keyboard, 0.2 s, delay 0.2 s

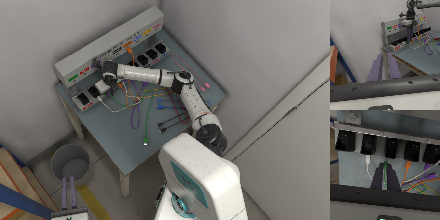R -115 1404 679, -5 100 6, 76 0 65, 12. L -241 1288 242, -18 17 97, 98 3 18, 16. Base. Camera 2254, 10 91 40, 99 -10 0

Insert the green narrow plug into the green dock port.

R> d1 w1 x12
